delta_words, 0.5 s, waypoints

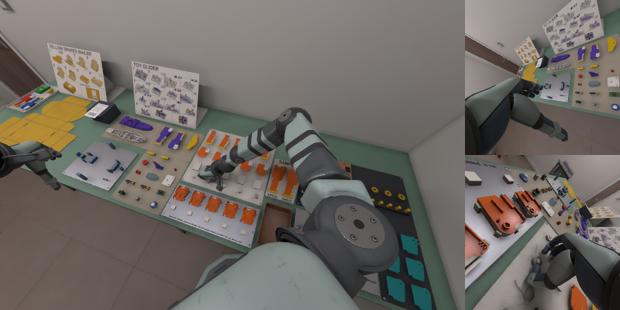R -116 741 380, 0 100 -1, -95 0 32, 15, tips 14 20 91, 14 59 91, 6 36 62, -8 34 55. L -424 360 213, 0 100 0, 52 0 -85, 81, tips 13 10 103, 18 -89 104, 3 -89 105, -11 -90 102. Base. Head -31 54. Camera 748, 0 81 58, 100 0 0

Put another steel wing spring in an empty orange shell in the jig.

R down 1 away 1 tipaway 0 close 2t500502500i500498500m500500500r500500500 L right 0 tipaway 0 B500500500
